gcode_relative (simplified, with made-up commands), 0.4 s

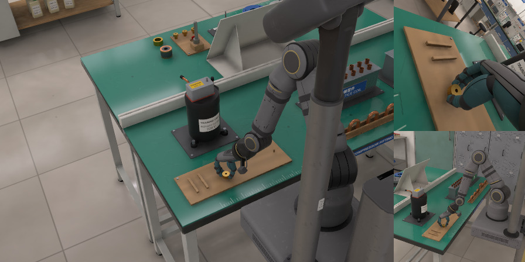R 398 105 16, 0 0 -100, 87 50 0, 18, tips 13 23 104, 20 54 105, 6 54 105. Base. Camera -506 585 1099, 69 -30 -66, -45 -89 -7

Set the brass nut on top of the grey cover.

G91 G1 X1.1 Y-0.3 Z15.5 A0.0 B0.0 C0.3 S3.0
